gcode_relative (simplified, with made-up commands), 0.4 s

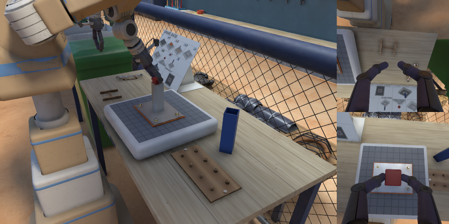R 412 -114 220, 50 3 -87, 5 -100 -1, 30, tips 0 -23 145, 0 24 146. L 291 304 260, 0 0 -100, -12 99 0, 20, tips 0 19 146, 0 -18 146. Base. Camera 21 -964 599, 40 77 -50, 89 -46 -1

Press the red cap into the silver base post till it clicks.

T1 G91 G1 X-0.4 Y0.0 Z-9.4 A-0.3 B-0.4 C0.0 S15.0
